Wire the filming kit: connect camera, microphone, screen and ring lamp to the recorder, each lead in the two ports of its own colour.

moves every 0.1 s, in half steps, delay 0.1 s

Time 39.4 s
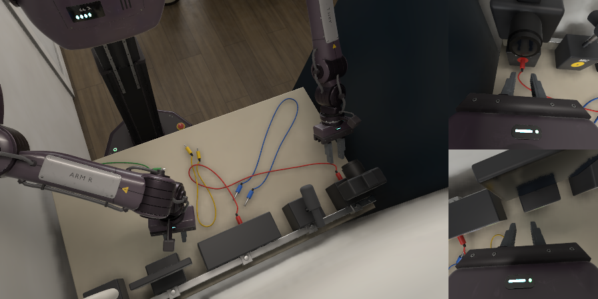C568 R484721268505594466401500484030e409630296 L604723333527571435407500462031e561625429

L435488512500534500500
L436498501500536500500
L437500499500538500500
L436502501500538500500
L436500501500536500500
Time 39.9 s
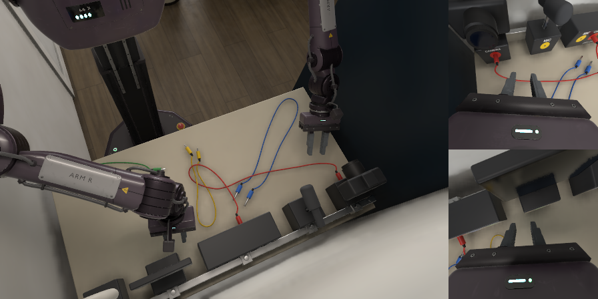C568 R484721268505594466401500484030e409630297 L587721335504571430400500495031e562617433

L436500501500536500500
L436500501500536500500
L436500501500536500500
L438500501500536500500
L437502503500536500500
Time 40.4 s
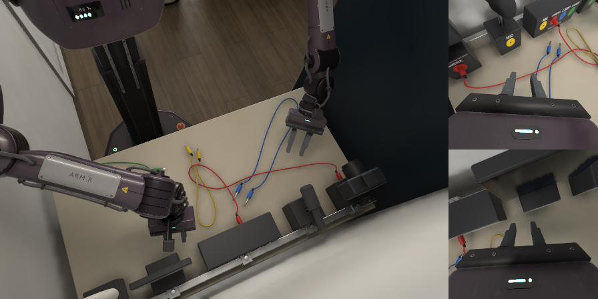C568 R484721268505594466401500484030e409630296 L570722335480571433404500529031e562617433

L437502503500536500500
L437500505500538500500
L439500505500536500500
L437500505500536500500
L437500505500536500500
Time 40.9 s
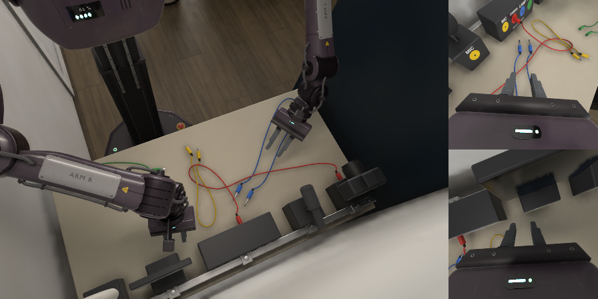C568 R484721268505594466401500484030e409630296 L553723336458571443420500560031e562620430

L437502505502536499500
L439502505502536499500
L440500507500538500500e502518462
L440500507500538500500e501516460
L441500506500536500500
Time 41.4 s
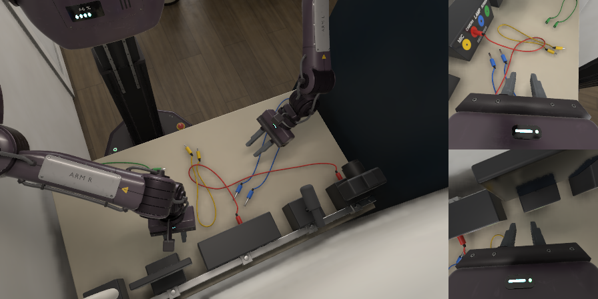C568 R484721268505594466401500484030e409630297 L537723338440571462447500585031e562625423

L442502508502536499500
L440502508502536499500
L440500507500536500500
L441500506500536500500
L442502508500536500500
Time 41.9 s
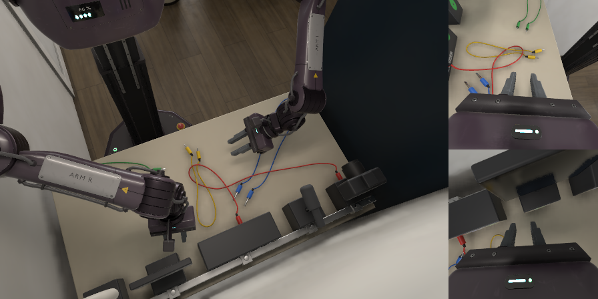C568 R484721268505594466401500484030e409630297 L521724339431571485479500598031e562630413

L442502508500536500500
L442500508500536500500
L444500507500536500500
L446502507499536498500
L444502507501536498500
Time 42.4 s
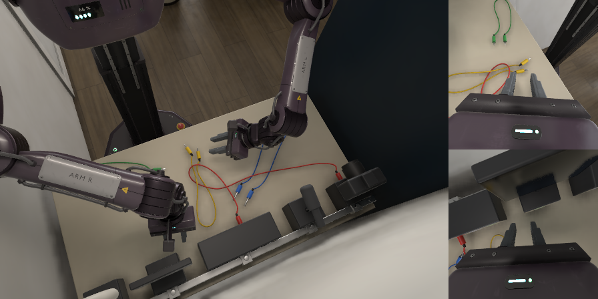C568 R484721268505594466401500484030e410630297 L504725341430571512517501598031e558635396

L444502509502536499500
L446500507500536500500e476500428
L448502506500536500500e475486418
L454506507500536500500e470482415
L469514507500534500500e464486423
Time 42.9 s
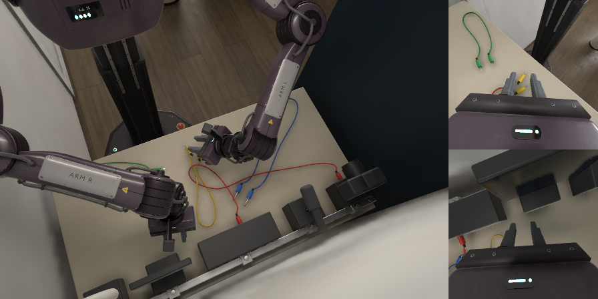C568 R484721268505594466401500484030e410630297 L490726343439571536550500586031e552634376

L481518507499532498500e460490430
L490518507499526498500e464494446
L497514505500518500500e471502462
L499508502
L499502502500502500500
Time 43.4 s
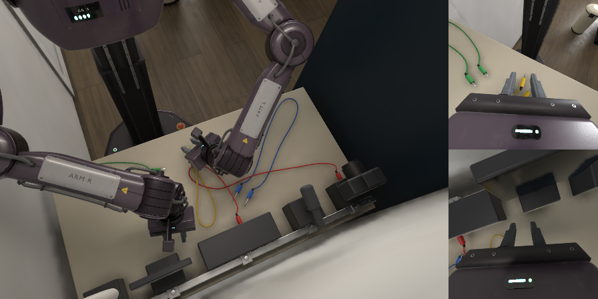C568 R484721268505594466401500484030e410630297 L488730343448571547567500574031e545633365

hold
hold
hold
L501516502
L502534501
L502540501500498500500
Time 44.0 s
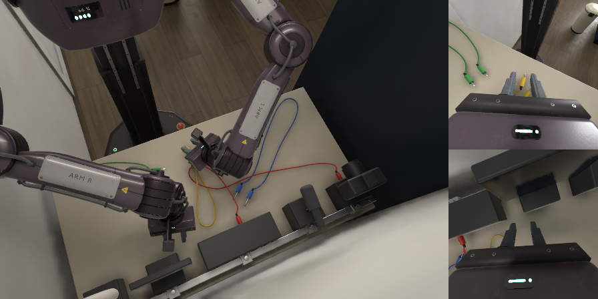C568 R484721268505594466401500484030e410630297 L489733344448571548567500574031e542635364

L501536502
L499530502
L498520501
L499510502
hold
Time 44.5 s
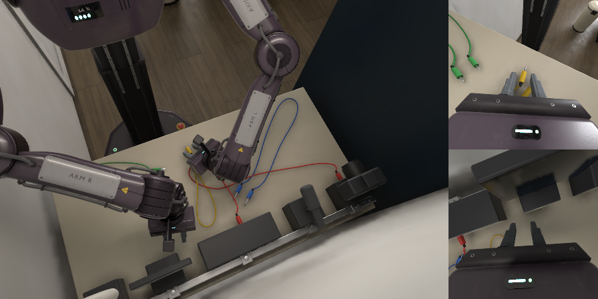C568 R484721268505594466401500484030e410630297 L489742343447571547567500575031e538639362

hold
L499496502500500500470
hold
hold
hold
hold
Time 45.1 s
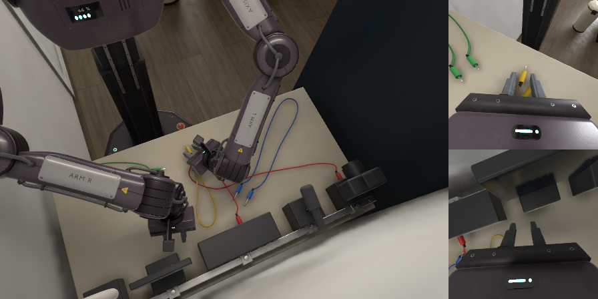C568 R484721268505594466401500484030e410630297 L489742343447571547567500575022e538639362

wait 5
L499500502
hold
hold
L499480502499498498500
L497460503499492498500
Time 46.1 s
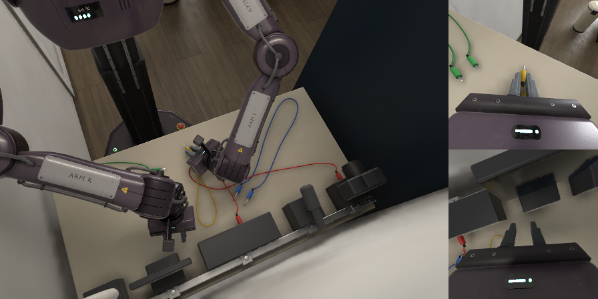C568 R484721268505594466401500484030e410630297 L489742343447570547567500575011e538639362

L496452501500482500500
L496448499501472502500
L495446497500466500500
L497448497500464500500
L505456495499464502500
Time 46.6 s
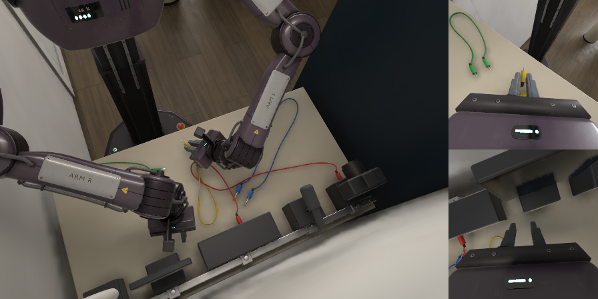C568 R484721268505594466401500484030e410630297 L489729343439571536550499586012e551634375

L514468490498464501500
L524482489500464500500
L532492487501464502500
L538498487501464502500
L542502486500464500500
